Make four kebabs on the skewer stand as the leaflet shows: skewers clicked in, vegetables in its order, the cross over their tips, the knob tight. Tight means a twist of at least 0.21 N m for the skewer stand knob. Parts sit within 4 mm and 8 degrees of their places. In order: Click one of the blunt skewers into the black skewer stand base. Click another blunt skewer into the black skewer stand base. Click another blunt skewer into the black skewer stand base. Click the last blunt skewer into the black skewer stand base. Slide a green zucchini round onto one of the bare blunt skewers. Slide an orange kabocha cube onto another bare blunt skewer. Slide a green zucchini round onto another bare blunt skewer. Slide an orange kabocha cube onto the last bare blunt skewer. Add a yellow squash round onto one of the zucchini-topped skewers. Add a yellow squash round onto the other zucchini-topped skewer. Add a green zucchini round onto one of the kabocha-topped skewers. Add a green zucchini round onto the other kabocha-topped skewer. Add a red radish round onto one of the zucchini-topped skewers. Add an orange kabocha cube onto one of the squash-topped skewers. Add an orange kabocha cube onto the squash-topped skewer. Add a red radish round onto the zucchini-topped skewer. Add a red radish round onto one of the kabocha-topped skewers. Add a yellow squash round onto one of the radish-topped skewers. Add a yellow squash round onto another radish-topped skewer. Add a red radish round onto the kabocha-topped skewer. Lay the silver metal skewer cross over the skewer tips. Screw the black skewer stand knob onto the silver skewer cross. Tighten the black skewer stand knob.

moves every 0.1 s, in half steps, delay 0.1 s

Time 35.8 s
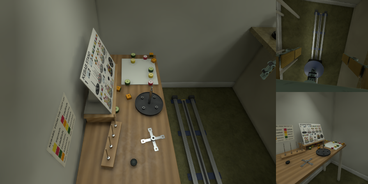C550 R704653413500600500600500505176e696491324

hold
B501500502
B502500506
B505500512
B508500519
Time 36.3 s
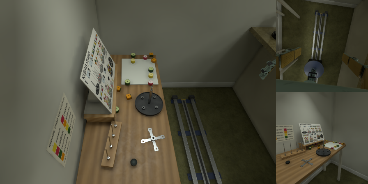C550 R702653414500600500600500506176e695491325

B511500525
B513500531
B516499537
B519498542
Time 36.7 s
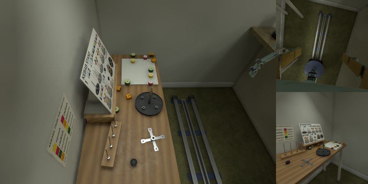C550 R687653419500600500599500514176e688491329

B523498548
B526497553
B529495558
B532493562
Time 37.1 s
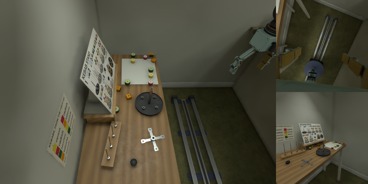C550 R659653427500600500596500528176e674491337

B535491567
B538489571
B541486574
B543482578
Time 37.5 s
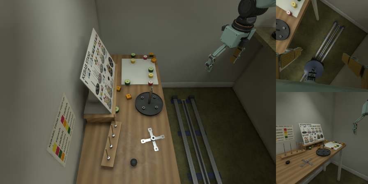C550 R622653433501600500588499547176e655491348

B544478581
B545475583
B545471585
B544467586
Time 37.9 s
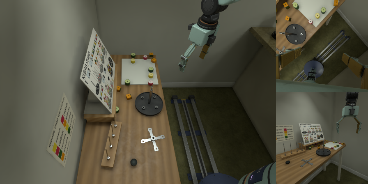C550 R586653434501600500577499564176e633491359

B543464587
B542461587
B539458588
B535455588
